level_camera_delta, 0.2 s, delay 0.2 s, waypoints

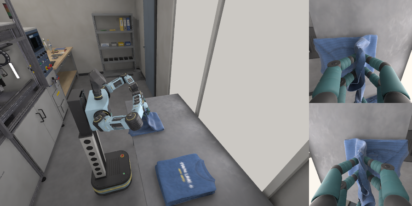R -68 790 999, 30 95 9, -91 32 -25, 1, tips 18 -7 131, 19 11 131, -19 13 130, -19 -4 131. L -118 790 1154, 30 95 8, 92 -32 25, 1, tips 18 8 131, 19 -10 131, -19 -6 132, -19 11 131. Base. Camera 1810, 0 56 83, 100 -1 0

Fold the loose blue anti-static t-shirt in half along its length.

R468520490500500501499t500528481i500459470m500462474r500537468 L468520490499500501499t500472482i500540469m500541466r500460470 B499500500
